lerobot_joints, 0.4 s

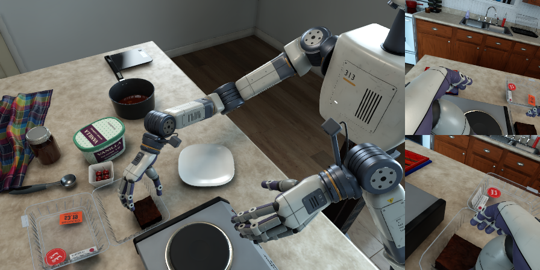R joints 50 23 -31 69 52 -58 15, 737 -152 86, 7 41 -91, 98 15 14, 78, tips 15 1 124, 21 93 126, 4 94 125, -12 94 122, -28 95 107. L joints 46 27 -20 123 33 -89 81, 584 121 310, 37 -67 -65, -91 -41 -10, 96, tips 15 12 123, 21 -106 124, 4 -106 125, -13 -107 122, -28 -104 102. Torso joints 771. Base. Camera 838 360 815, -36 -63 -69, -87 50 0
{"right_j1.pos": 50.1, "right_j2.pos": 22.6, "right_j3.pos": -30.6, "right_j4.pos": 69.3, "right_j5.pos": 51.7, "right_j6.pos": -58.4, "right_j7.pos": 14.6, "right_grip.pos": 81, "right_thumb_x.pos": 15.2, "right_thumb_y.pos": 0.9, "right_thumb_z.pos": 124.5, "right_index_x.pos": 20.9, "right_index_y.pos": 92.9, "right_index_z.pos": 125.7, "right_middle_x.pos": 4.0, "right_middle_y.pos": 93.9, "right_middle_z.pos": 125.3, "right_ring_x.pos": -12.4, "right_ring_y.pos": 93.9, "right_ring_z.pos": 121.7, "right_little_x.pos": -28.2, "right_little_y.pos": 95.4, "right_little_z.pos": 106.9, "left_j1.pos": 46.0, "left_j2.pos": 27.4, "left_j3.pos": -20.0, "left_j4.pos": 123.3, "left_j5.pos": 33.5, "left_j6.pos": -88.7, "left_j7.pos": 80.8, "left_grip.pos": 100, "left_thumb_x.pos": 15.0, "left_thumb_y.pos": 12.0, "left_thumb_z.pos": 123.1, "left_index_x.pos": 21.1, "left_index_y.pos": -105.6, "left_index_z.pos": 124.2, "left_middle_x.pos": 4.0, "left_middle_y.pos": -106.2, "left_middle_z.pos": 125.3, "left_ring_x.pos": -12.6, "left_ring_y.pos": -106.9, "left_ring_z.pos": 121.5, "left_little_x.pos": -28.2, "left_little_y.pos": -104.4, "left_little_z.pos": 102.2, "t1.pos": 770.7, "forward.pos": 0.0, "left.pos": 0.0, "turn_left.pos": 0.0}

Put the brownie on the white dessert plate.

{"right_j1.pos": 50.7, "right_j2.pos": 21.5, "right_j3.pos": -30.9, "right_j4.pos": 66.3, "right_j5.pos": 52.3, "right_j6.pos": -57.1, "right_j7.pos": 12.6, "right_grip.pos": 80, "right_thumb_x.pos": 15.1, "right_thumb_y.pos": 0.6, "right_thumb_z.pos": 124.7, "right_index_x.pos": 21.0, "right_index_y.pos": 92.8, "right_index_z.pos": 125.7, "right_middle_x.pos": 4.0, "right_middle_y.pos": 92.4, "right_middle_z.pos": 125.3, "right_ring_x.pos": -12.5, "right_ring_y.pos": 94.1, "right_ring_z.pos": 121.7, "right_little_x.pos": -28.1, "right_little_y.pos": 95.4, "right_little_z.pos": 107.2, "left_j1.pos": 46.0, "left_j2.pos": 27.4, "left_j3.pos": -20.0, "left_j4.pos": 123.3, "left_j5.pos": 33.5, "left_j6.pos": -88.7, "left_j7.pos": 80.8, "left_grip.pos": 100, "left_thumb_x.pos": 15.0, "left_thumb_y.pos": 12.0, "left_thumb_z.pos": 123.1, "left_index_x.pos": 21.1, "left_index_y.pos": -105.6, "left_index_z.pos": 124.2, "left_middle_x.pos": 4.0, "left_middle_y.pos": -106.2, "left_middle_z.pos": 125.3, "left_ring_x.pos": -12.6, "left_ring_y.pos": -106.9, "left_ring_z.pos": 121.5, "left_little_x.pos": -28.2, "left_little_y.pos": -104.4, "left_little_z.pos": 102.2, "t1.pos": 770.7, "forward.pos": 0.0, "left.pos": 0.0, "turn_left.pos": 0.0}
